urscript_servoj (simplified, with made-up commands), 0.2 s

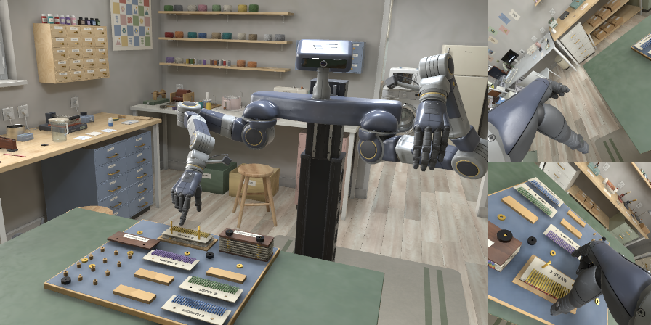R joints 90 98 -94 123 69 -53 43, 416 -315 933, 0 0 -100, 100 0 0, 71, tips 15 -12 123, 15 104 124, 6 44 75, -10 40 66, -21 39 60. L joints 60 99 -32 91 80 -115 26, 443 322 1212, 0 0 -100, -100 0 0, 96, tips 15 12 123, 21 -106 124, 4 -106 125, -13 -107 122, -28 -104 102. Torso joints 517. Base. Camera 1509 271 1482, -90 -34 -29, -36 93 3
right: servoj([1.5662, 1.7025, -1.6461, 2.1481, 1.2127, -0.9166, 0.7460])
right: rq_move(67)
right: set_thumb([0.015, -0.012, 0.123])
right: set_index([0.015, 0.104, 0.124])
right: set_middle([0.006, 0.044, 0.075])
right: set_ring([-0.010, 0.040, 0.066])
right: set_little([-0.021, 0.039, 0.060])
left: servoj([1.0467, 1.7340, -0.5664, 1.5830, 1.3913, -2.0138, 0.4569])
left: rq_move(0)
left: set_thumb([0.015, 0.012, 0.123])
left: set_index([0.021, -0.106, 0.124])
left: set_middle([0.004, -0.106, 0.125])
left: set_ring([-0.013, -0.107, 0.122])
left: set_little([-0.028, -0.104, 0.102])
set_torso([0.517])
set_base([0.000, 0.000, 0.0000])

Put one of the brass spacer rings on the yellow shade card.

right: servoj([1.5097, 1.6953, -1.6480, 2.1423, 1.1947, -0.9305, 0.7721])
right: rq_move(118)
right: set_thumb([0.015, 0.004, 0.123])
right: set_index([0.015, 0.092, 0.125])
right: set_little([-0.021, 0.040, 0.059])
left: servoj([1.0461, 1.7337, -0.5674, 1.5819, 1.3905, -2.0130, 0.4562])
